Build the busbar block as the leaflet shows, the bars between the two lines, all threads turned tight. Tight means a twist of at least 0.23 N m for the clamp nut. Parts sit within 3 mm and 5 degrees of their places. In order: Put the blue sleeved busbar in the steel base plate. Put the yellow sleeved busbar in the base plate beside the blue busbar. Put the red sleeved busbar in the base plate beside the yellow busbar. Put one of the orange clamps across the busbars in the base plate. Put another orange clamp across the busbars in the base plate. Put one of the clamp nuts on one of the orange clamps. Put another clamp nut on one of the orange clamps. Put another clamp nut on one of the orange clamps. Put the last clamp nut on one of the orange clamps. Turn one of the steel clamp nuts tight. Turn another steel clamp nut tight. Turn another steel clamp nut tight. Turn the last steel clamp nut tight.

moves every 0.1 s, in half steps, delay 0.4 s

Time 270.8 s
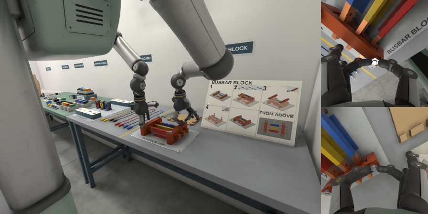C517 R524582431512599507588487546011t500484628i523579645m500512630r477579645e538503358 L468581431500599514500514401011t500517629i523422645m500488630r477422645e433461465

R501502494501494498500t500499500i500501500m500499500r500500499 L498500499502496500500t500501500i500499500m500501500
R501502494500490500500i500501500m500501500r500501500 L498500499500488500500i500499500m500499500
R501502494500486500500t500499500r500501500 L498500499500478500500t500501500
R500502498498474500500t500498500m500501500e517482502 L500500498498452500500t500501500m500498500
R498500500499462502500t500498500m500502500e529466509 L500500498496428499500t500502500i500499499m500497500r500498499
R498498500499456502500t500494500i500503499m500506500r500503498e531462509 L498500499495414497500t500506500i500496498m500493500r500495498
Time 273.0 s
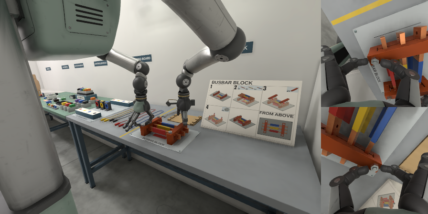C517 R524583430500600505501495600024t500479629i523602629m500520631r477602630e547489361 L468582430496600498586504551025t500521629i523401632m500479630r477400632e415477468

hold
Rm500498500 Lt500499501i500498498m500501501r500498498
Rt500504500m500495500 Lt500496500m500504500
R500500500500502498500m500495500 Lm500505500
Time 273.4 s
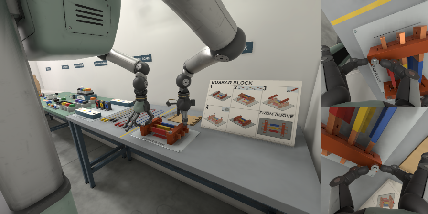C517 R524583430500600505501495600024t500479629i523602629m500520631r477602630e547489361 L468582430496600498586504551025t500521629i523399631m500479630r477400631e415477468

Rt500504500m500495500 Lt500496500m500505500
Rt500503500m500495500 Lt500497500m500505500
Rt500503500m500500499 L498500499500502500500m500505500
Rt500503500 Lt500503500m500505500
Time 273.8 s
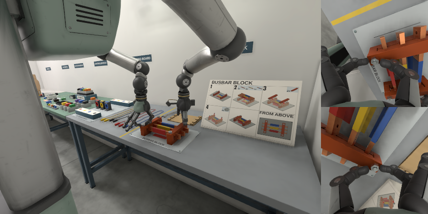C517 R524583431500600504502496600017t500481629i523602629m500516631r477602630e547489362 L468582430496600498586504551018t500519629i523397629m500483630r477400632e415477468

R497500497502502500500t500503498m500492496 Lt500497498i500501501m500507496
R498500499502504500500t500512492i500495504m500476485r500496503 L500502498500502500500t500487492i500505504m500521485r500500499
R500498498500508500500t500519485i500494505m500466472r500494505 L500500498500508500500t500478485i500506505m500530473r500503502
R500498498500512500500t500521484i500494505m500465469r500494505 L500498498500514500500t500477484i500506505m500532471r500505504
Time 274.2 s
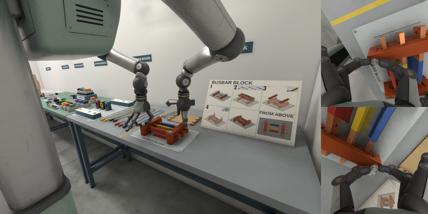C517 R524583431501600504502496600015t500484629i523602629m500516631r477602630e547489362 L467582430496600498587504550014t500518629i523397629m500486631r477400632e415477468

R500498498500520500500t500523483i500494505m500464468r500494505 L500498498500522500500t500476483i500506505m500534470r500505504
R500498498500528500500i500494505r500494505e499498502 L500498498500528500500i500506505r500503502
R500500498500532500500t500523482i500493505r500493505e501492506 L498500499500532500500i500507505m500535469r500503502
R500500498500532500500i500493504r500493504e502490508 L498500499500532500500i500507504m500535468e515488501
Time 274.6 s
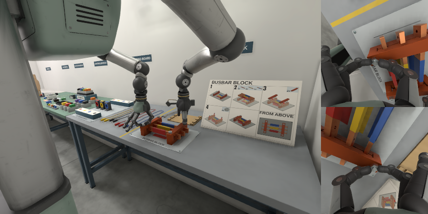C517 R524583431501600504510495599011t500485628i523597634m500513630r477597634e547490361 L468582430496600498590504543011t500516628i523403633m500487630r477407637e416477468

R500500498500534500500 L498500499500532502500t500476482i500507504r500503502
R500500498500532500500i500495503r500495503 L500500498500532502500i500507504r500503502
R499500496502532500500i500493504r500493504 L500500498500532500500i500507504
R499500496502532500500 L498500499500532500500i500507504m500535467
